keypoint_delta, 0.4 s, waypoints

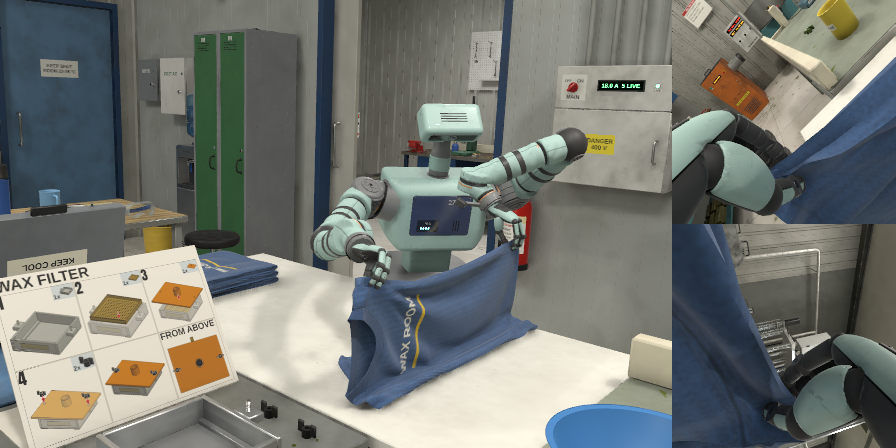R 82 358 1223, -16 61 -78, 56 -60 -58, 3, tips 13 33 103, 18 49 105, 3 48 105. L 460 368 1648, 13 98 -12, -73 18 66, 1, tips 14 -35 102, 18 -48 104, 4 -49 104. Base. Camera 1386, 1 19 98, 100 -3 0

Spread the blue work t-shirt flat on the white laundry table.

R482503513504502502499509507t502512495i499490496m500495498 L483507514503500497496502503t501490496i500508497m500503499 B500500500
